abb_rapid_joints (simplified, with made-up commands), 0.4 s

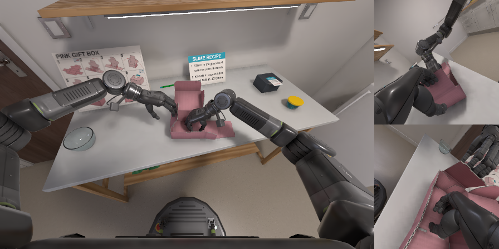R joints 61 30 -62 91 81 -68 -35, 479 -42 817, 1 -1 -100, 9 100 -1, 30, tips 15 23 124, 21 66 124, 4 70 125, -13 73 122, -27 74 110. L joints 86 48 -87 93 131 -53 -63, 477 98 922, 0 -31 -95, -1 95 -31, 60, tips 15 -9 124, 21 -84 125, 4 -85 125, -12 -86 122, -28 -87 109. Torso joints 250. Base. Head 0 48. Camera 107 1 1332, 62 0 -79, 0 -100 0
T_ROB_R: MoveAbsJ [61.2,29.8,-62.1,90.8,81.3,-68.3,-35.4], v10, fine, tool0;
T_ROB_R: g_MoveTo 30.1;
T_ROB_R: Set_thumb [15.1,22.9,123.8];
T_ROB_R: Set_index [20.8,66.2,124.2];
T_ROB_R: Set_middle [4.0,69.8,124.6];
T_ROB_R: Set_ring [-12.5,72.7,121.5];
T_ROB_R: Set_little [-27.1,74.0,109.6];
T_ROB_L: MoveAbsJ [85.7,48.2,-86.7,92.7,130.8,-52.9,-62.6], v10, fine, tool0;
T_ROB_L: g_MoveTo 60.4;
T_ROB_L: Set_thumb [15.1,-9.1,124.4];
T_ROB_L: Set_index [20.7,-84.5,125.3];
T_ROB_L: Set_middle [4.1,-84.7,125.1];
T_ROB_L: Set_ring [-12.4,-85.5,121.8];
T_ROB_L: Set_little [-27.6,-87.1,108.9];
Set_torso [250.3];
Set_base [0.0,0.0,0.0];
Set_head [0.1,47.6];

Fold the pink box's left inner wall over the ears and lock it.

T_ROB_R: MoveAbsJ [59.7,29.8,-62.5,89.8,81.1,-67.0,-36.9], v30, fine, tool0;
T_ROB_R: g_MoveTo 33.2;
T_ROB_R: Set_thumb [14.9,23.4,124.3];
T_ROB_R: Set_index [20.9,71.1,125.3];
T_ROB_R: Set_middle [3.8,71.1,125.5];
T_ROB_R: Set_ring [-12.5,72.6,121.5];
T_ROB_R: Set_little [-27.2,74.0,109.6];
T_ROB_L: MoveAbsJ [80.9,42.1,-86.0,88.4,129.8,-50.3,-65.6], v150, fine, tool0;
T_ROB_L: g_MoveTo 61.2;
T_ROB_L: Set_thumb [15.2,-8.8,124.4];
T_ROB_L: Set_index [20.6,-85.2,125.3];
T_ROB_L: Set_middle [4.1,-85.9,125.1];
T_ROB_L: Set_ring [-12.4,-85.2,121.8];
Set_base [0.0,-0.1,0.0];
Set_head [0.2,47.7];
